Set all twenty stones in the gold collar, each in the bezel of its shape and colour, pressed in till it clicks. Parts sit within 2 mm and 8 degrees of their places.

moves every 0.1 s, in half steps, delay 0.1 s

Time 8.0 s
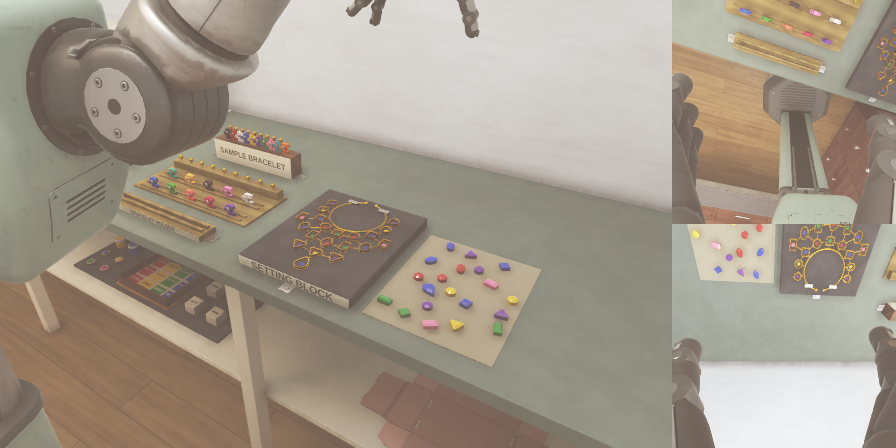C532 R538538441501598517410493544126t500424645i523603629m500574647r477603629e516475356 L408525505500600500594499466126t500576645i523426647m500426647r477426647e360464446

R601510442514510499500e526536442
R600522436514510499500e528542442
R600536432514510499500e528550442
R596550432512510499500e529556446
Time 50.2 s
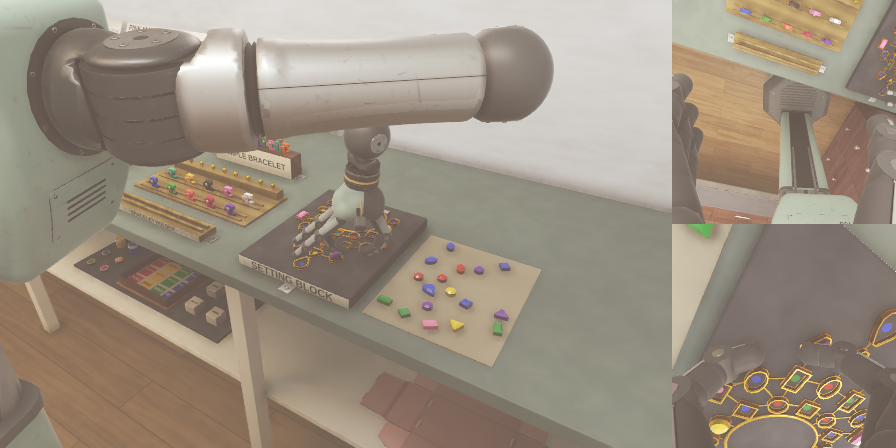C532 R510637436490599500401490488023t500478631i523602629m500518631r477602629e544538373 L408525504500600500594500466126t500576645i523426647m500426647r477426647e360465446

R590508466500474496500
R590510466500474496500e502496462
R590510466500474496500
R590510466500474496500
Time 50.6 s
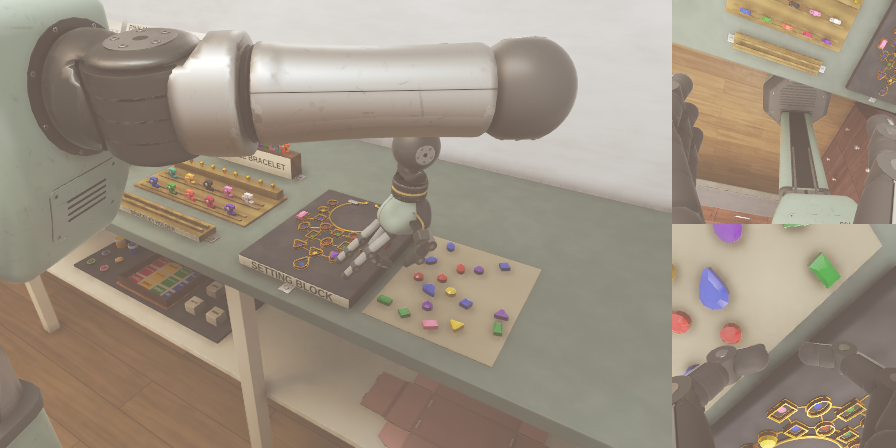C532 R531640429492600498405492469021t500480629i523602629m500518631r477602629e544538363 L408525505500600500594500466126t500576645i523426647m500426647r477426647e360464446

R582514467500474498500
R572514471502476498500
R551514479502480496500
R531516486500484496500
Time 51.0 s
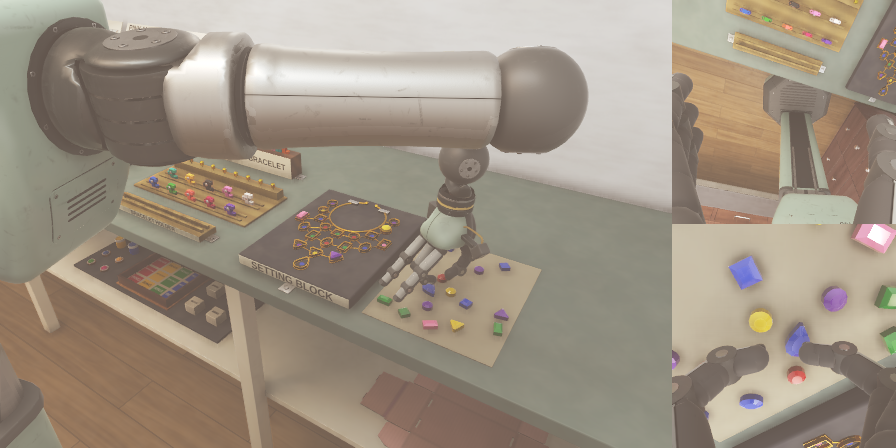C532 R547643423494600498412493452021t500480629i523602629m500518631r477602629e544539358 L408525505500600500594500466126t500576645i523426647m500426647r477426647e360464446

R516512493500492498500
hold
hold
hold
hold
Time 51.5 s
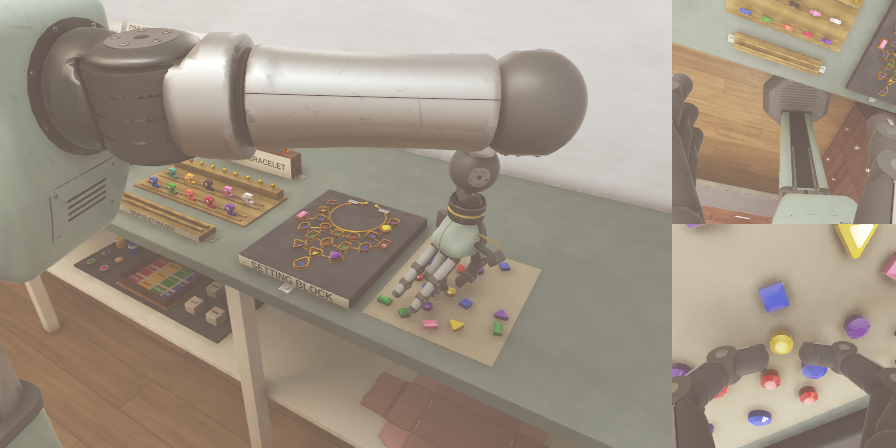C532 R549645422495600497414494449021t500480629i523602629m500518631r477602629e544540358 L408525505500600500594500466126t500576645i523426647m500426647r477426647e360464446

hold
R496498500
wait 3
R498502500500508500500
R498506502500516500500
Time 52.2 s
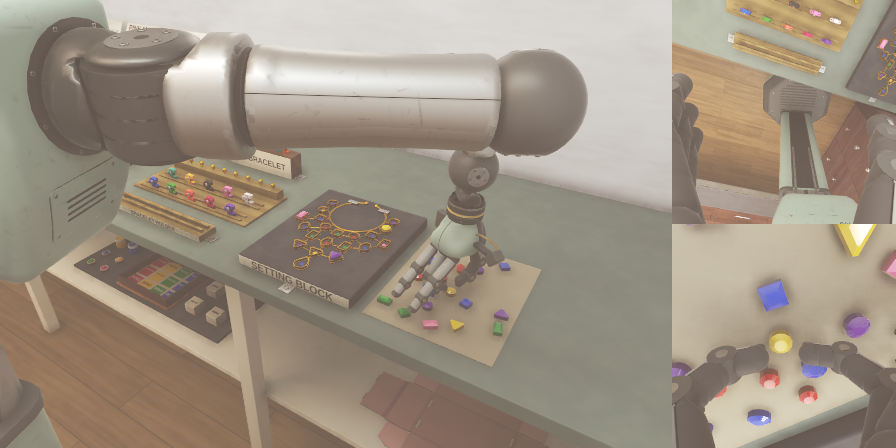C532 R549645422495600497414494449021t500480629i523602629m500518631r477602629e544540358 L408525505500600500594500466126t500576645i523426647m500426647r477426647e360464446

R498508502500514500500
R498506500
R498504498
R498502498
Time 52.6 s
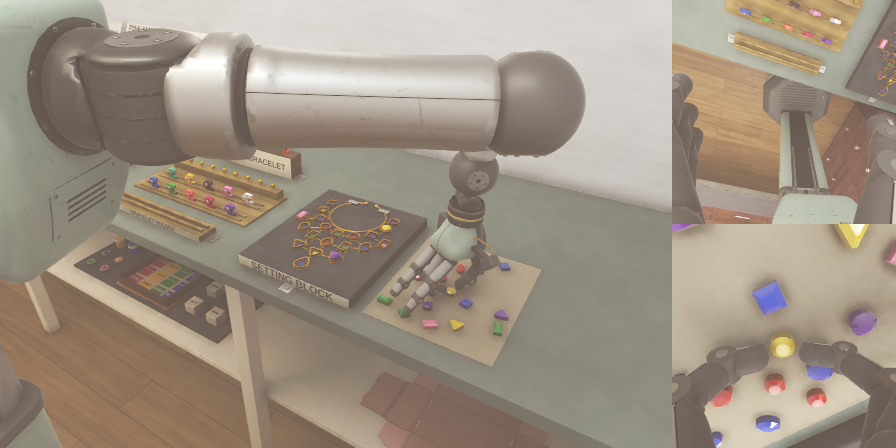C532 R549647422494600498410494457021t500480629i523602629m500518631r477602629e544541359 L408525505500600500594500466126t500576645i523426647m500426647r477426647e360464446

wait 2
Rt500501500m500498500
Rt500504500m500494500
R498498500
Rt500504499m500495499
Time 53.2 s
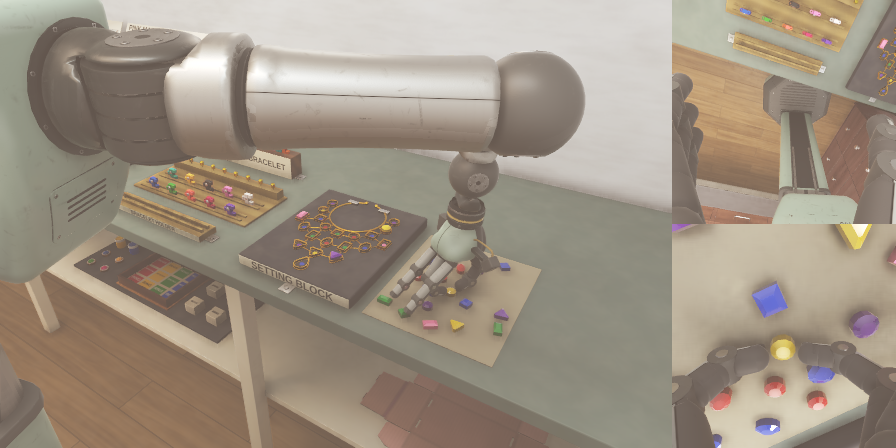C532 R549648422494600498410494457016t500481629i523602629m500515631r477602629e544541359 L408525505500600500594500466126t500576645i523426647m500426647r477426647e360464446

Rt500504499
Rt500500499i500499501m500497498
Rt500500499i500495504m500496498r500497503
R496492498t500501499i500494505m500495498r500495504
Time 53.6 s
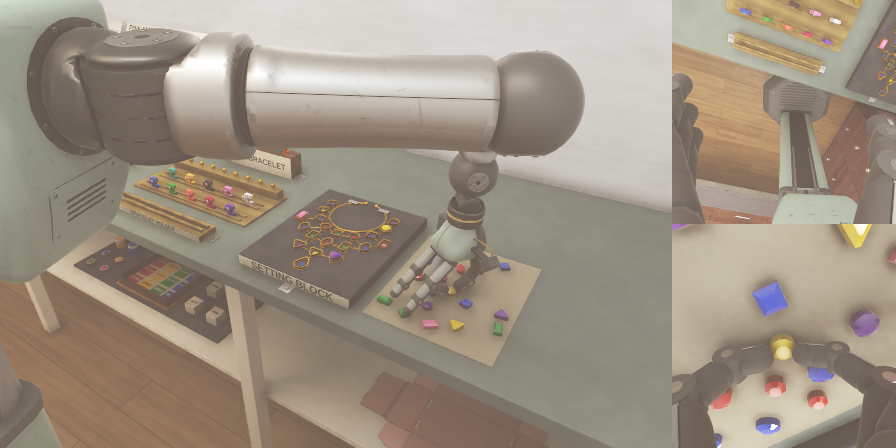C532 R549648423494600498410494457012t500483629i523601630m500513631r477602630e544541359 L408525505500600500594499466126t500576645i523426647m500426647r477426647e360464446

R494482500i500494505r500494505
R485470513500496500500i500494505
R472464528500492500500i500494504r500495504
R455464545500488500500i500496503e503484542
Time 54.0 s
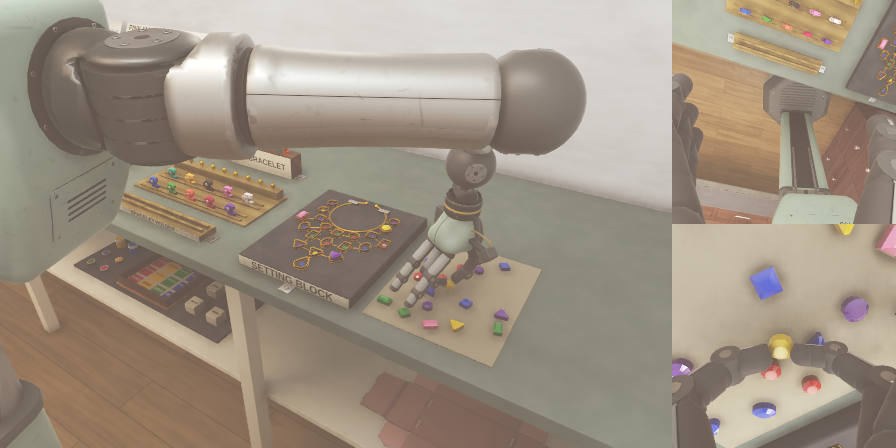C532 R546643426494600498411494454012t500483629i523594636m500512631r477596635e544539360 L408525504500600500594500466126t500576645i523426647m500426647r477426647e360464446

R442470560500484500500e496482560
R434476568500484500500t500503498i500497502
R434482570500484500500i500498501
R434484570500484500500
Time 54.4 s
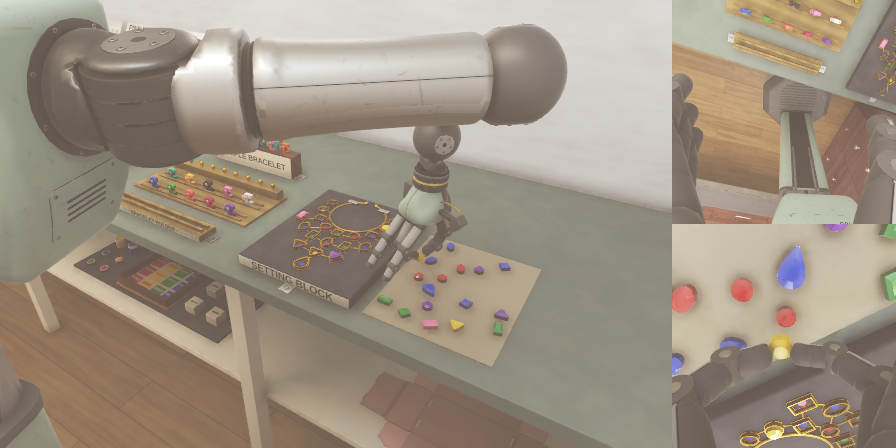C532 R533637440495600497417494444012t500483629i523590639m500512631r477593637e543536374 L408525505500600500594499466126t500576645i523426647m500426647r477426647e360465446

R432486568500484500500i500499500
R432488568500484500500
R432488568500484500500
R434490570500484500500e465490586
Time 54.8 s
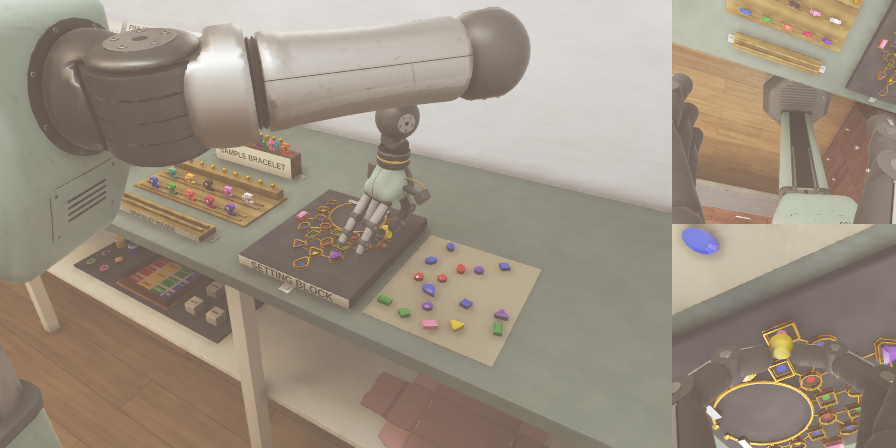C532 R519635456495600496425493434012t500483629i523589639m500512631r477593637e539535392 L408525505500600500594500466126t500576645i523426647m500426647r477426647e360465446

R434492570502484500500
R434492570502484500500
R432496568500484500500
R432498568500484500500
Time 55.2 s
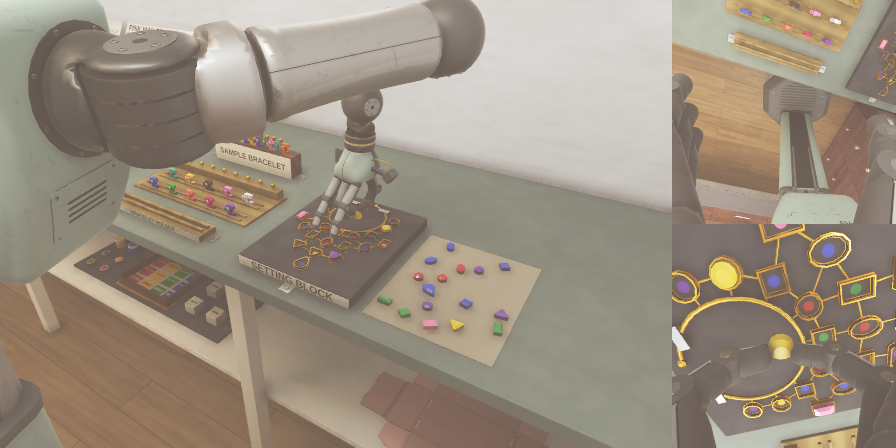C532 R504634471495600495434493425012t500483629i523589639m500512631r477593637e530534410 L408525505500600500594500466126t500576645i523426647m500426647r477426647e360465446

R434502568502484500500e439492578
R442508560502484500500e438486570
R451510549502484498500
R470516528500488498500
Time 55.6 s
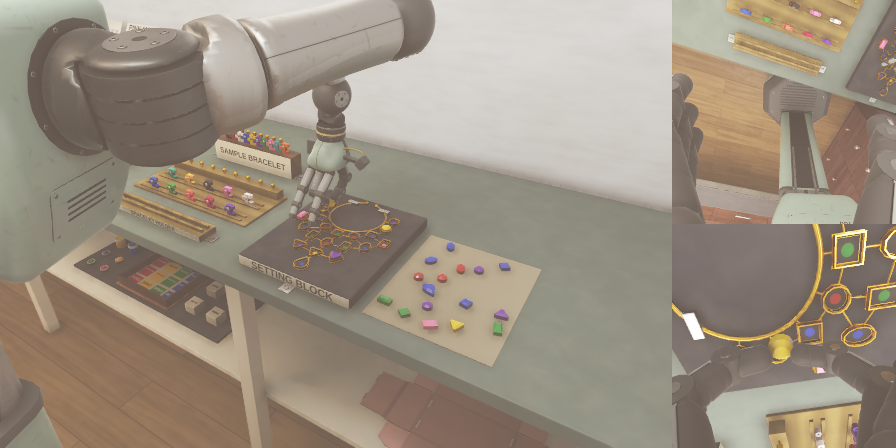C532 R492636485497600495444494418012t500483629i523589639m500512631r477593637e518533425 L408525505500600500594499466126t500576645i523426647m500426647r477426647e360465446

R485520513500494500500
R494512504
R498502498502498500500
hold
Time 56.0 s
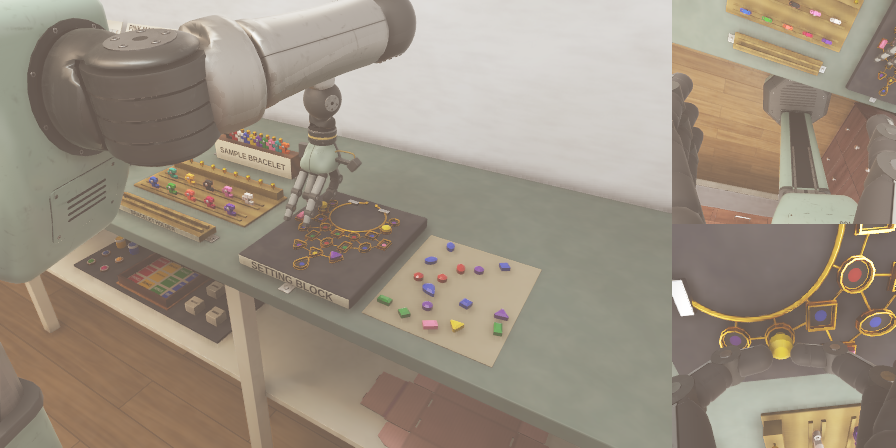C532 R490639487497600495446494416012t500483629i523589639m500512631r477593637e515535427 L408525505500600500594500466126t500576645i523426647m500426647r477426647e360465446

hold
R498502498500502500500
R500504498
R500504498
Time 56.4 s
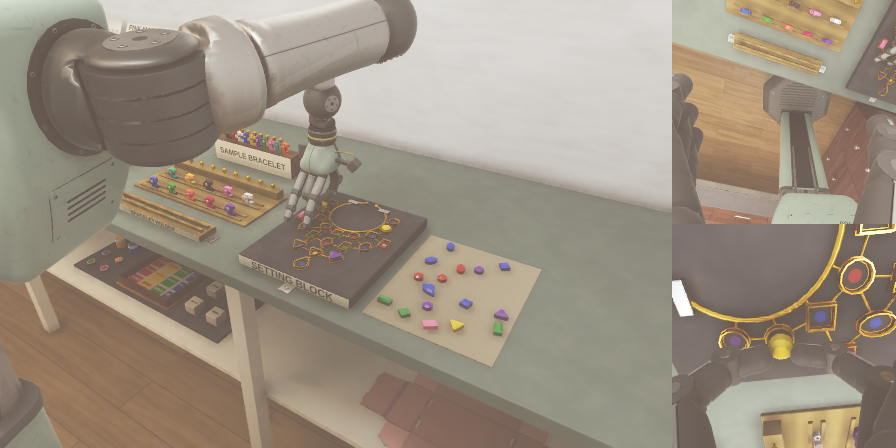C532 R490640487497600495446494416012t500483629i523589639m500512631r477593637e516535427 L408525505501600500594499466126t500576645i523426647m500426647r477426647e360465446

R500502498
R498504498
R498504498
hold
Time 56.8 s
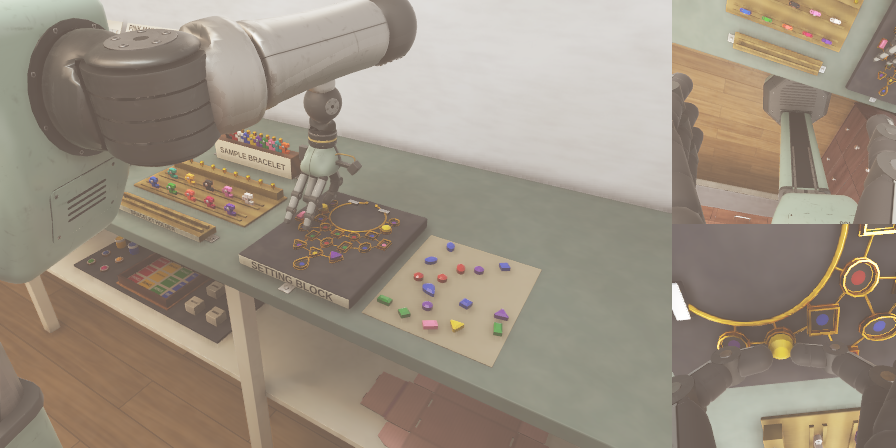C532 R490641487497600495446494416012t500483629i523589639m500512631r477593637e515536427 L408525505500600500594499466126t500576645i523426647m500426647r477426647e360465446

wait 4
R500498498
hold
hold
R500494498
R500490498
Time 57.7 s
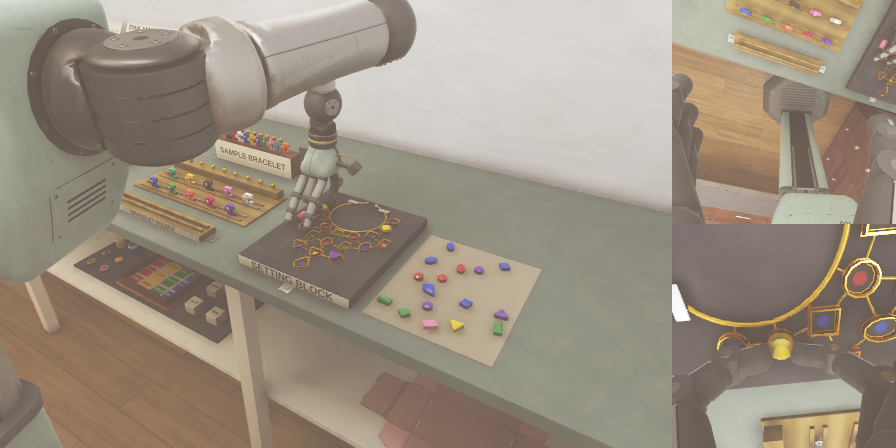C532 R490641487497600495446494416012t500483629i523589639m500512631r477593637e515536427 L408525505501600500594499466126t500576645i523426647m500426647r477426647e360465446

R500490496
R498492498
R498494498
hold
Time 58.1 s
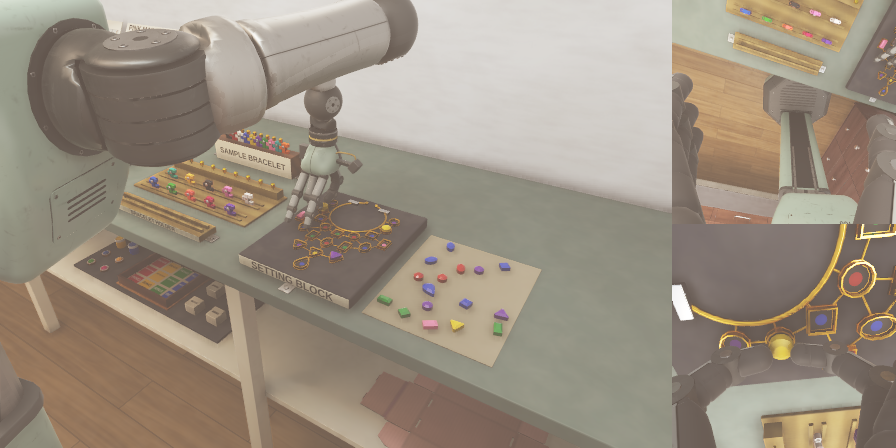C532 R490640486497600495446494416012t500483629i523589639m500512631r477593637e516535427 L408525505501600500594499466126t500576645i523426647m500426647r477426647e360465446

hold
R496500500
R496502500500502500500
R496504498
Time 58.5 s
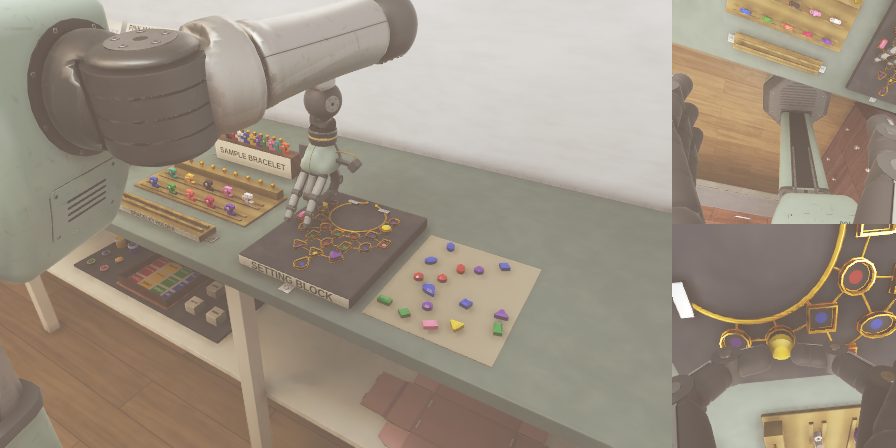C532 R490640487497600495445494417012t500483629i523589639m500512631r477593637e516535427 L408525505501600500594499466126t500576645i523426647m500426647r477426647e360465446

R498504498
R498504498
R498504498
hold
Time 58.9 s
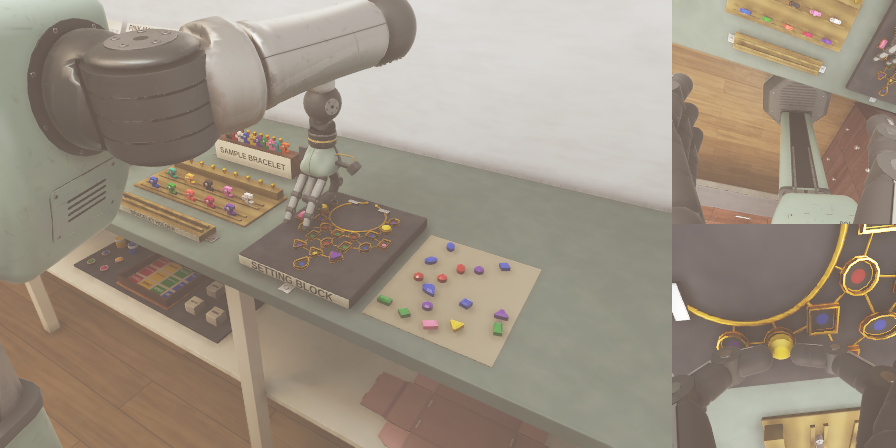C532 R490641487497600495445494417012t500483629i523589639m500512631r477593637e515536427 L408525505500600500594499466126t500576645i523426647m500426647r477426647e360465446

hold
hold
Rt500501499m500498499
Rt500501500m500500501
Rt500499500m500501500
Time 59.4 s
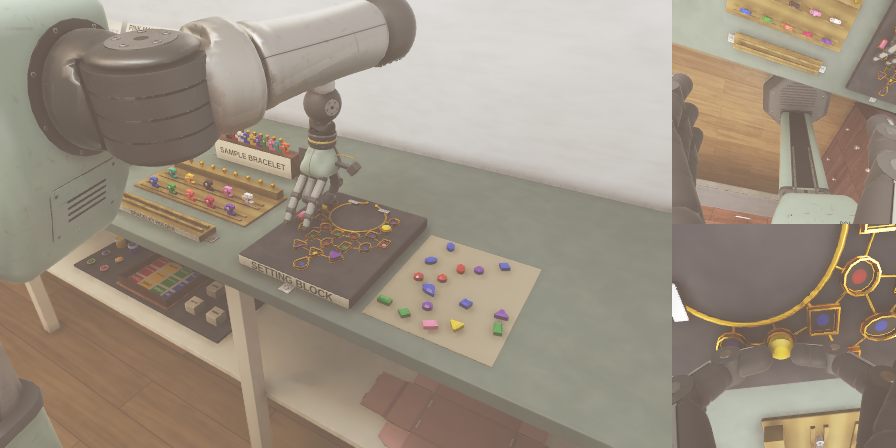C532 R490641487497600495445494417012t500483629i523589639m500512631r477593637e515536427 L408525505500600500594499466126t500576645i523426647m500426647r477426647e360465446

hold
Rt500498500m500502500
Rt500497500i500504498m500505500r500503498
Rt500499500i500508494m500504500r500506495
Ri500510493r500507494
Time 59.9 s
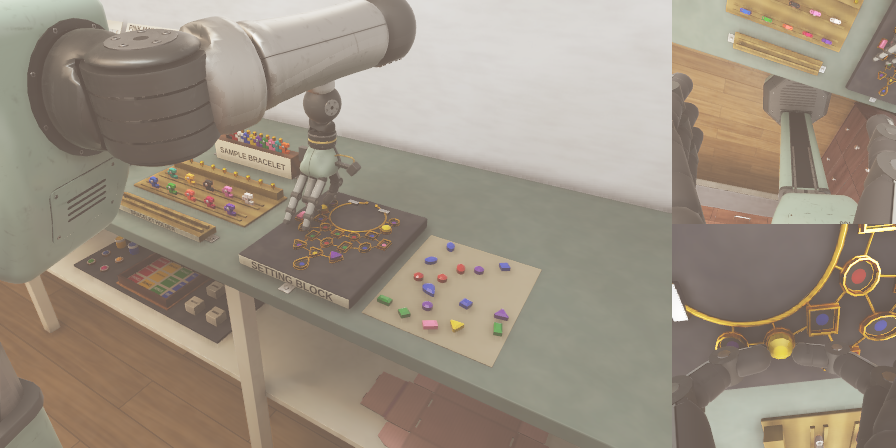C532 R490641487497600495445494417017t500481629i523591638m500515631r477595636e515536427 L408525505501600500594499466126t500576645i523426647m500426647r477426647e360465446

Rt500501500i500509493r500504496
hold
Ri500504497r500503498
hold
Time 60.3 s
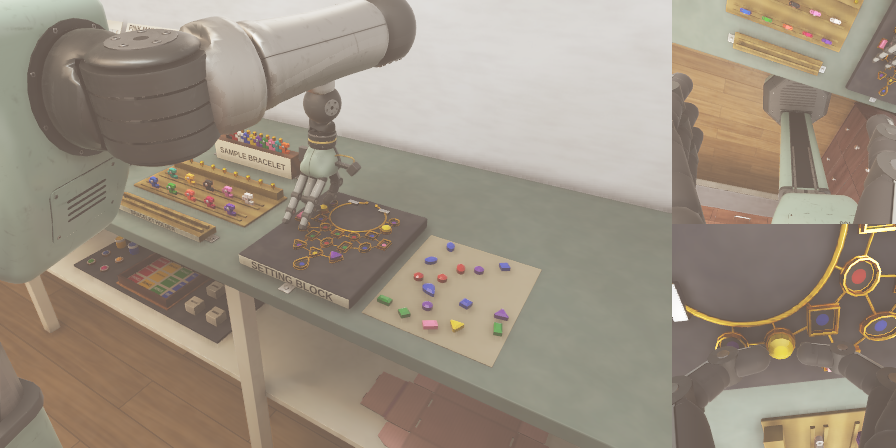C532 R490641487497600495445494417018t500481629i523601631m500517631r477596635e515536427 L408525505501600500594499466126t500576645i523426647m500426647r477426647e360465446

R500494498498500502500r500504497
R498490500496500504500r500505496
R494488492494500504500
R485488479
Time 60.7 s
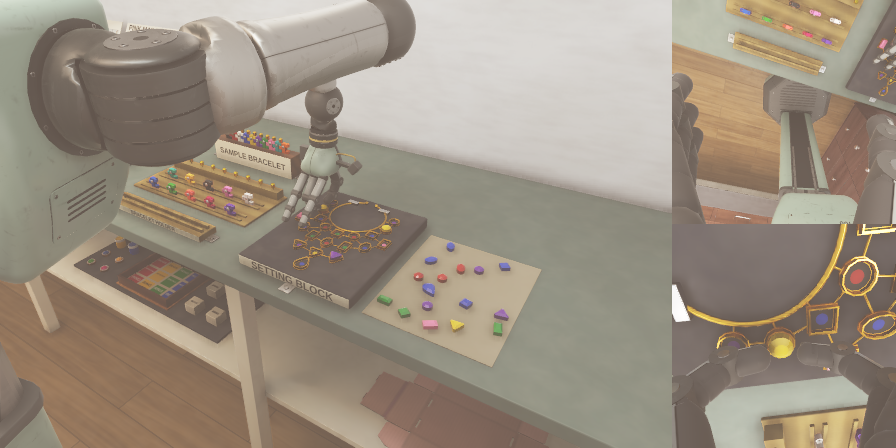C532 R490640487495600493445491417018t500481629i523603629m500517631r477601631e515536428 L408525505500600500594499466126t500576645i523426647m500426647r477426647e360465446

R485496477496500502500
R493510486498500500500
R500518496
R500522500
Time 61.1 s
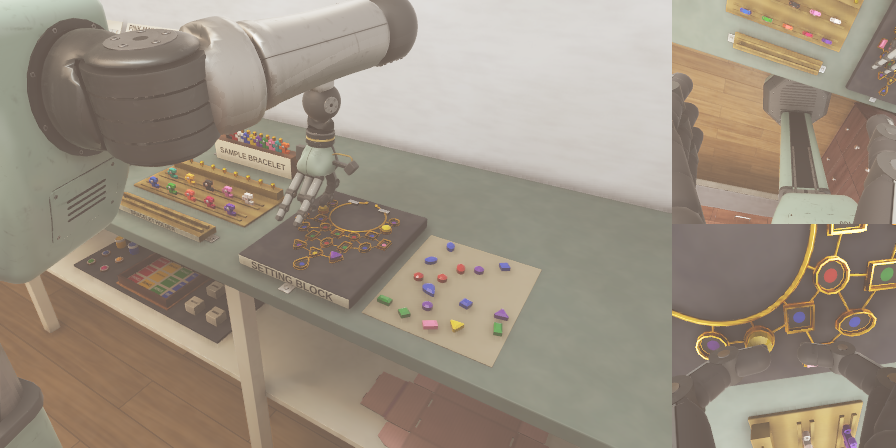C532 R488640484494599491445489417017t500483627i523603629m500517631r477602629e516536427 L408525504501600500594499466126t500576645i523426647m500426647r477426647e360465446

R502524498
R500520496t500496505
Rt500495506
Rt500493507
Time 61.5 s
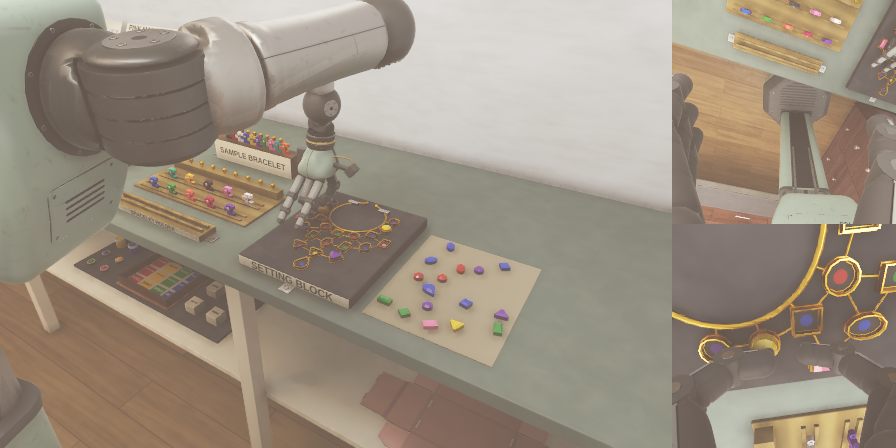C532 R488641484494600492445490417014t500486624i523603629m500517631r477602629e515537427 L408525504501600500594499466126t500576645i523426647m500426647r477426647e360465446

Rt500492508
R500506494t500490509m500501500
R501486492t500489510
R513476487t500488509
R529476480500498500500
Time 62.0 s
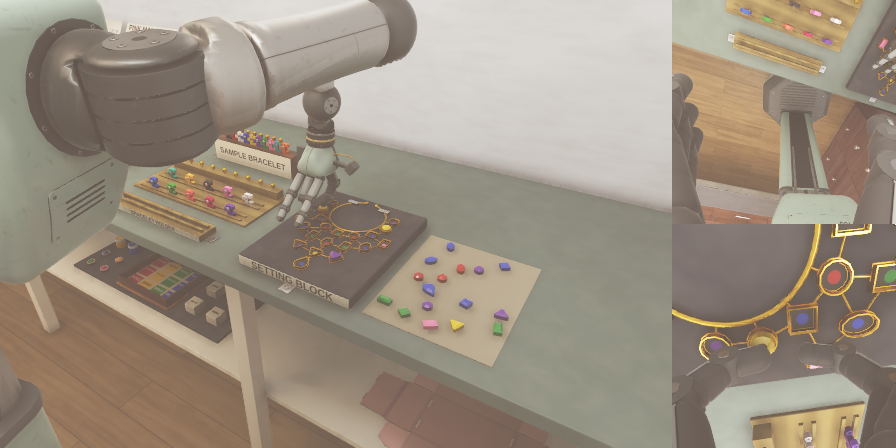C532 R489639483494599491445489417023t500477632i523603629m500518631r477602629e517535426 L408525505501600500594499466126t500576645i523426647m500426647r477426647e360465446

R548480469500496500500t500501498
R565488456500496500500t500505496e538484460
R577494451502494500500
R581498449502494500500t500504497
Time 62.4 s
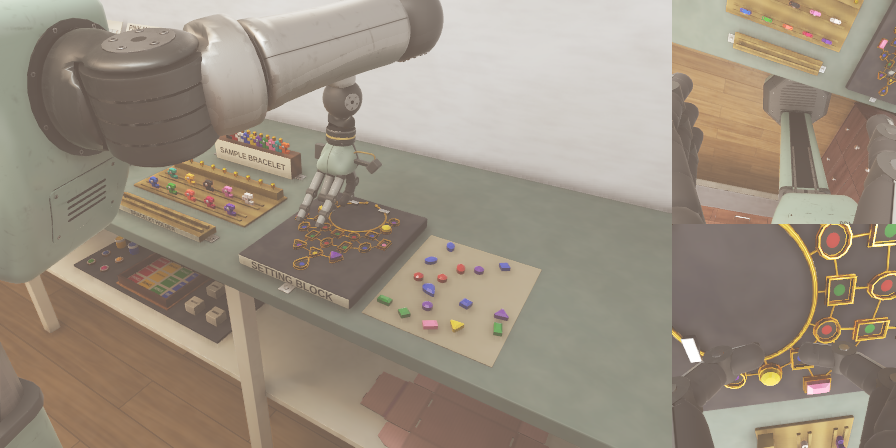C532 R503636475495600492448490415022t500478631i523603629m500518631r477602629e525532416 L408525505501600500594499466126t500576645i523426647m500426647r477426647e360464446

R583502449500496500500
R585502449500496498500
R583502449502494498500
R581504447502494500500
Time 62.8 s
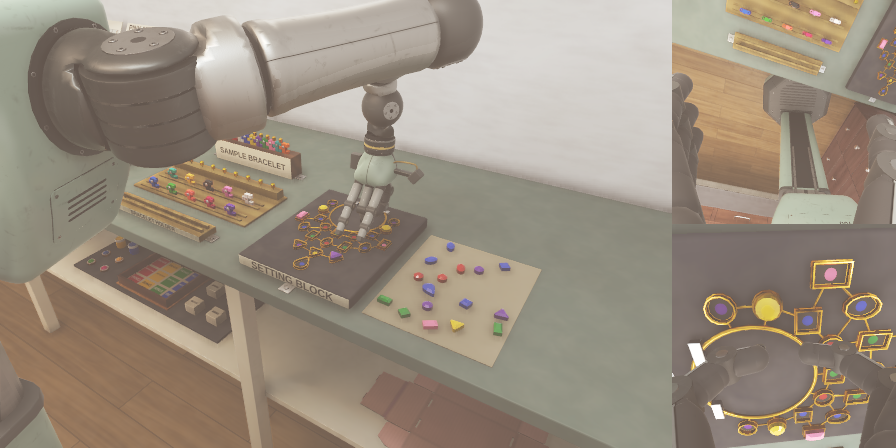C532 R522637464495600493452491413020t500480629i523603629m500518631r477602629e534531403 L408525505500600500594499466126t500576645i523426647m500426647r477426647e360465446

R581506447500494500500e521496457
R579504451502494498500
R579506451502496498500
R579508451500496498500
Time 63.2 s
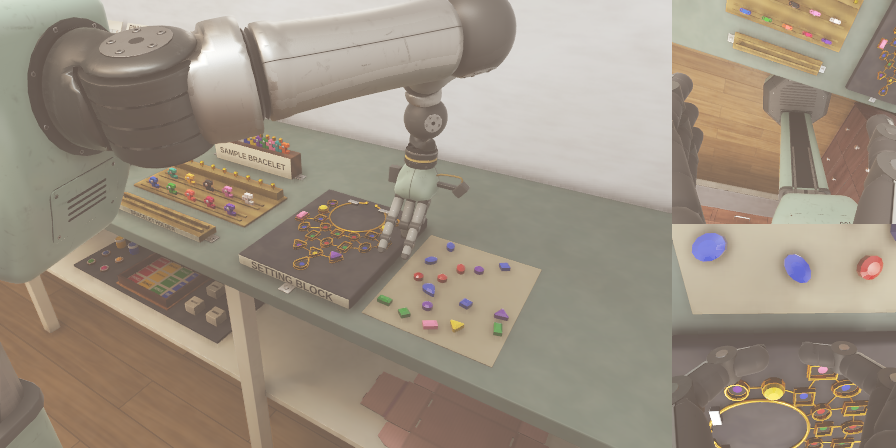C532 R538638454496600493455492411020t500480629i523603629m500518631r477602629e538531394 L408525505500600500594500466126t500576645i523426647m500426647r477426647e360464446

R583508449500494498500e516518461
R581510449502494498500
R573512451502496498500
R564512460502496498500
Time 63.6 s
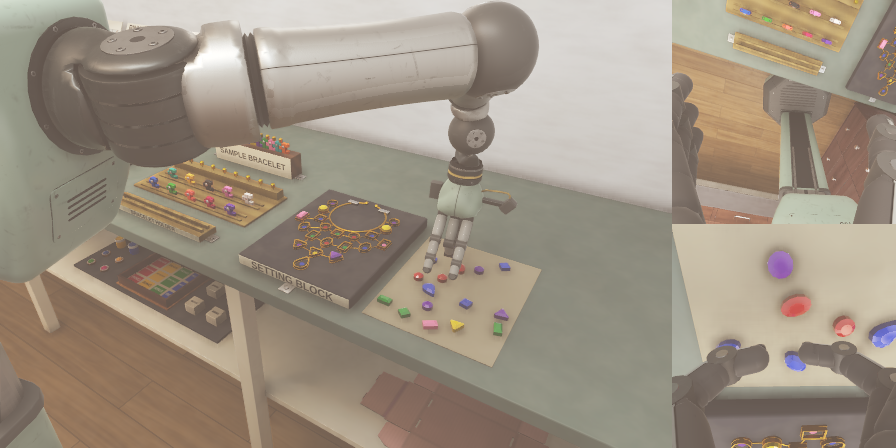C532 R558641443497600494459493409020t500480629i523603629m500518631r477602629e542534383 L408525505500600500594500466126t500576645i523426647m500426647r477426647e360464446

R548516469500496498500
R527518482e500524502
R511512491500498498500
hold
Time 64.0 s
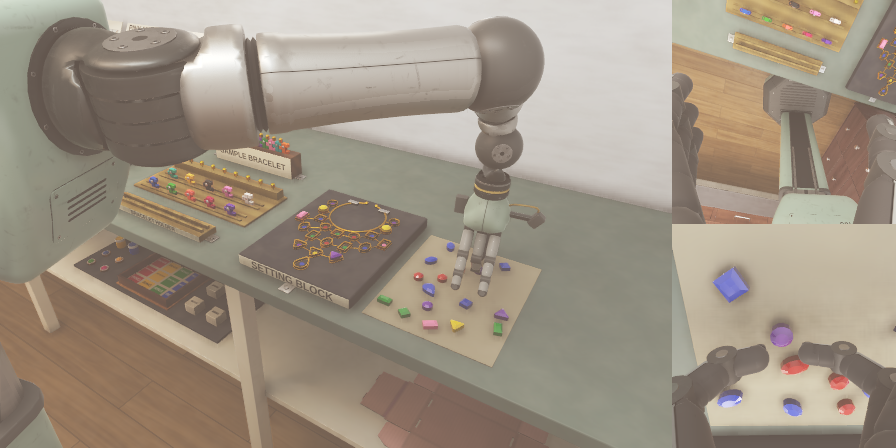C532 R566645438497600494461493408020t500480629i523603629m500518631r477602629e542538381 L408525505500600500594499466126t500576645i523426647m500426647r477426647e359465446

R498498498
hold
hold
hold
hold
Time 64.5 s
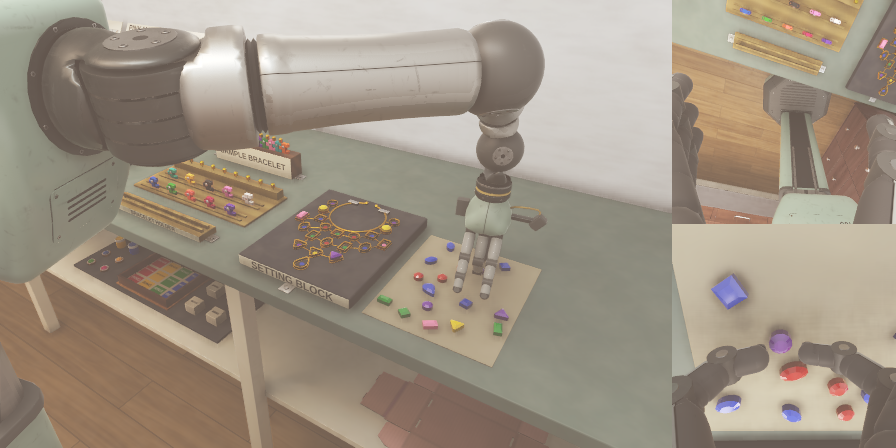C532 R566645438498600494461494408020t500480629i523603629m500518631r477602629e542538381 L408525505500600500594500466126t500576645i523426647m500426647r477426647e360464446

R496498500
hold
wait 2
R498502500
R498506502
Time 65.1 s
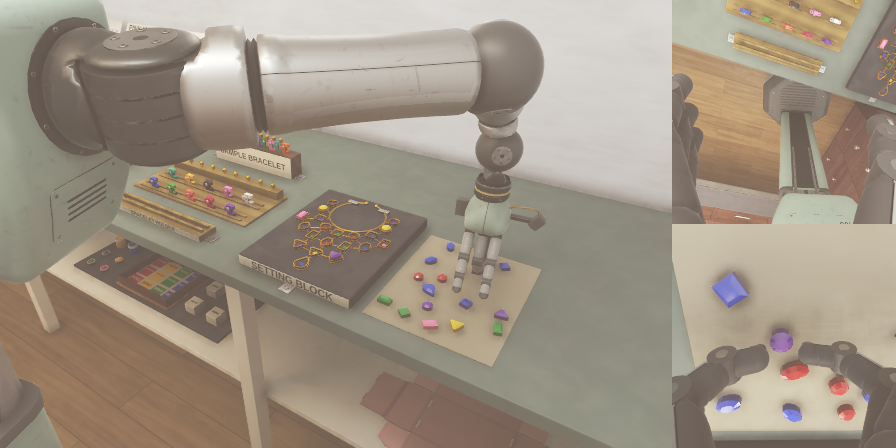C532 R566645438498600494461494408020t500480629i523603629m500518631r477602629e542538381 L408525505500600500594500466126t500576645i523426647m500426647r477426647e360464446

R498508500
R498506498
R498504498
R498502500
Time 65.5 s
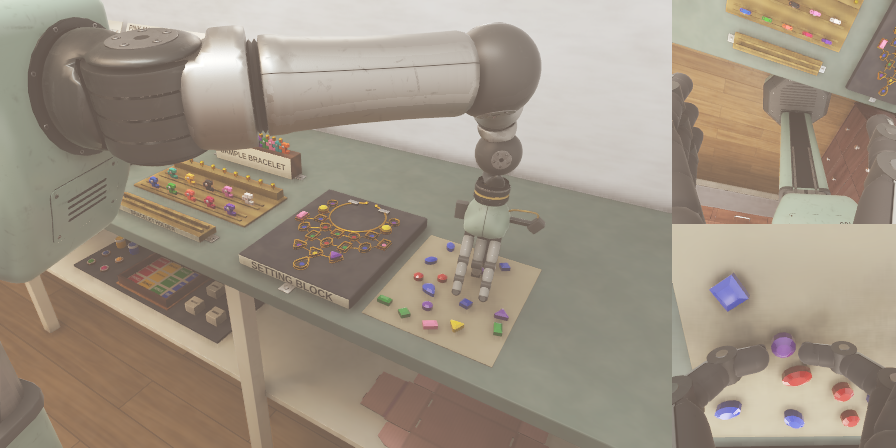C532 R566648438498600494461494408020t500480629i523603629m500518631r477602629e542539382 L408525505500600500594500466126t500576645i523426647m500426647r477426647e360464446

hold
hold
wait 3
R498496496
hold
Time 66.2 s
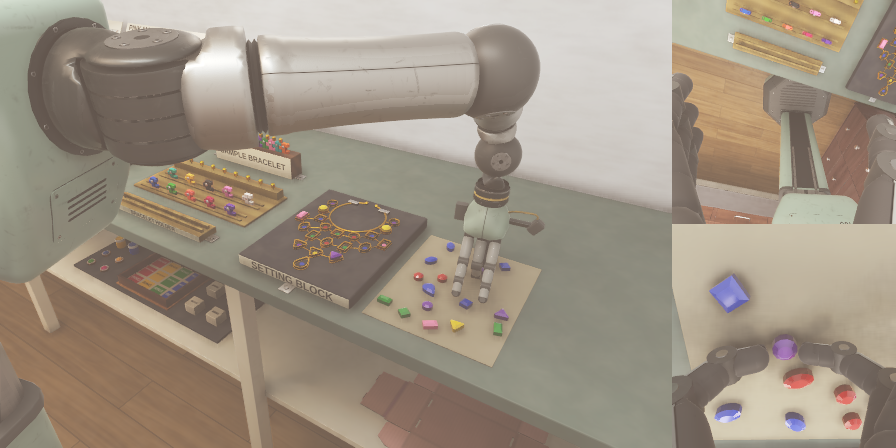C532 R566648439498600494461494408020t500480629i523603629m500518631r477602629e542539382 L408525505500600500594500466126t500576645i523426647m500426647r477426647e360464446

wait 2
Rt500502500m500496499
Rt500504500m500494499
hold
Rt500504500m500496500
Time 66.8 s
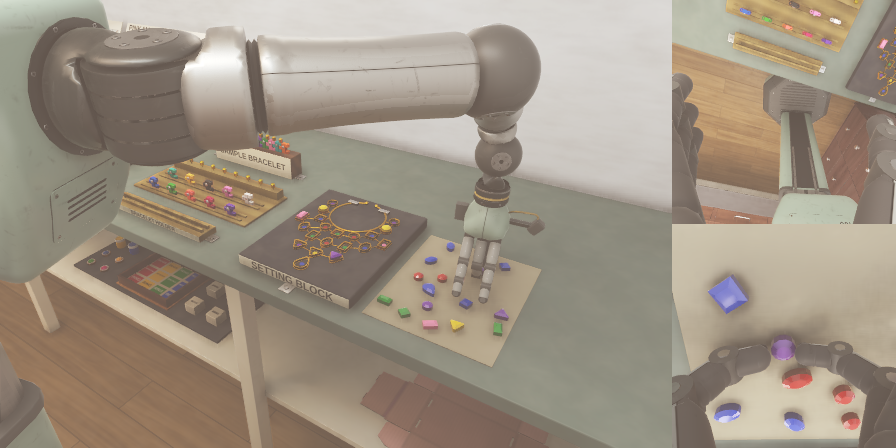C532 R566648438498600494461494408013t500483629i523603629m500513630r477602629e542539382 L408525505500600500594500466126t500576645i523426647m500426647r477426647e360464446

Rt500504500
Rt500500499i500499501m500497499r500499501
Rt500500498i500497503m500496497r500496503
Rt500501498i500495504m500494497r500495504
R496494498t500502499i500494505r500495504
R496486498r500494505
